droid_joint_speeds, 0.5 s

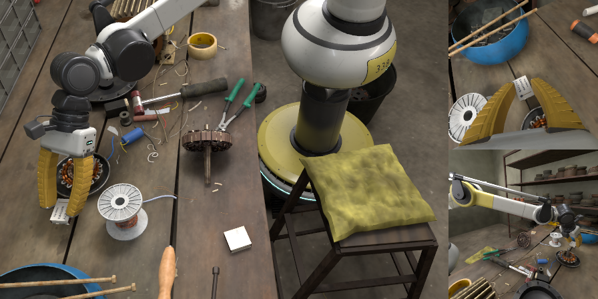R joints 96 74 105 23 60 -39, 20 -930 818, 28 -54 -80, -89 -46 0, 35. Torso joints 15. Camera 570 -1017 1526, -47 44 -76, 69 72 -1

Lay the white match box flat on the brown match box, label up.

[-0.25, -0.63, 0.25, -0.54, -0.20, 0.97, 0.71, 0.000]
